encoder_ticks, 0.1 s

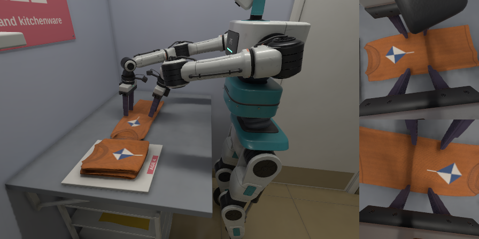R joints 76 11 -85 46 74 -77 -138, 636 -132 37, 12 -1 -99, 11 99 0, 60. L joints 78 -6 -99 75 -120 76 81, 495 -112 45, 35 -4 -93, -11 -99 0, 60. Torso joints 401. Base. Camera 311 784 503, 4 -87 -49, -100 -5 1
2918,2176,1084,2570,2891,1168,475,60,2941,1977,926,2905,679,2916,2973,60,401,0,0,2048

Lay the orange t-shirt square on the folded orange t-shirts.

2917,2175,1084,2569,2891,1169,474,60,2930,1969,919,2885,671,2902,2967,60,401,0,0,2048
